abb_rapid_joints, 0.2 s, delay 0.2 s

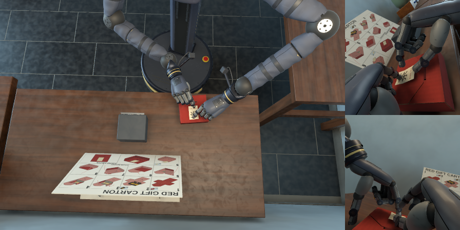R joints 27 5 -77 85 -71 -33 118, 464 221 70, 47 69 -54, 62 18 77, 5, tips 16 32 124, 16 62 125, 7 43 74, -10 41 66, -21 39 59. L joints 80 74 -121 108 67 -2 5, 472 279 38, 19 -16 -97, -72 64 -25, 62, tips 15 5 124, 15 -100 125, 7 -44 74, -10 -40 66, -22 -39 60. Torso joints 719. Camera 777 234 1075, -23 -8 -97, -33 94 0
T_ROB_R: MoveAbsJ [26.8,5.3,-77.0,84.9,-70.6,-32.5,118.4], vmax, fine, tool0;
T_ROB_R: g_MoveTo 5.5;
T_ROB_R: Set_thumb [15.6,32.1,123.7];
T_ROB_R: Set_index [15.6,61.9,125.1];
T_ROB_R: Set_middle [6.6,43.3,74.1];
T_ROB_R: Set_ring [-10.2,40.7,65.6];
T_ROB_R: Set_little [-21.2,39.5,59.3];
T_ROB_L: MoveAbsJ [79.9,73.7,-120.7,108.3,67.0,-1.7,4.5], vmax, fine, tool0;
T_ROB_L: g_MoveTo 62.0;
T_ROB_L: Set_thumb [14.6,5.3,124.3];
T_ROB_L: Set_index [14.8,-99.7,125.0];
T_ROB_L: Set_middle [6.6,-43.6,74.4];
T_ROB_L: Set_ring [-10.0,-40.2,65.9];
T_ROB_L: Set_little [-21.6,-39.2,59.7];
Set_torso [719.4];

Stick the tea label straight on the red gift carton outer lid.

T_ROB_R: MoveAbsJ [26.9,5.2,-77.0,84.8,-70.4,-32.5,118.4], vmax, fine, tool0;
T_ROB_R: g_MoveTo 5.9;
T_ROB_R: Set_thumb [15.4,32.2,123.8];
T_ROB_R: Set_index [16.0,61.0,125.1];
T_ROB_R: Set_middle [6.5,42.6,73.5];
T_ROB_R: Set_ring [-10.3,40.7,65.5];
T_ROB_R: Set_little [-20.8,39.5,59.4];
T_ROB_L: MoveAbsJ [82.3,73.0,-122.9,108.3,68.8,-4.2,3.8], vmax, fine, tool0;
T_ROB_L: g_MoveTo 48.8;
T_ROB_L: Set_thumb [14.6,7.3,124.3];
T_ROB_L: Set_index [16.8,-87.7,127.9];
T_ROB_L: Set_middle [6.6,-43.6,73.7];
T_ROB_L: Set_ring [-10.0,-40.2,65.7];
T_ROB_L: Set_little [-21.5,-39.3,59.0];
